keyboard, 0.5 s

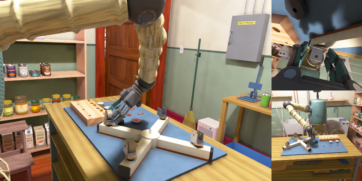R -89 352 883, -66 71 -26, 37 0 -93, 62. Base. Camera 449, 1 25 97, 100 -5 0

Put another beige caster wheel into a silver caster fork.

> a1 r26 w3 i1 q1 l1
